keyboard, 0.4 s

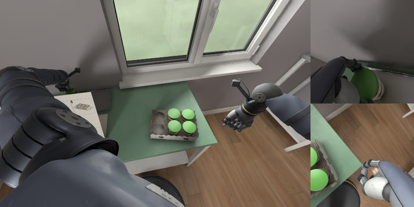R 312 500 255, -59 77 -26, 70 64 31, 0, tips 33 78 95, 29 109 121, 5 40 64, -10 37 59, -22 38 54. L -598 616 594, 0 100 0, 82 0 -57, 66, tips 15 -9 124, 24 -91 125, 6 -89 125, -10 -41 63, -21 -39 57. Head 36 52. Camera 1437, 0 78 62, 100 0 0

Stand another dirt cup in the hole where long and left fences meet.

L> d11 r43 w2 e1 x16 thumb 0 -1 0 index -1 4 0 middle 0 3 0 ring 0 0 -4 little 0 0 -2
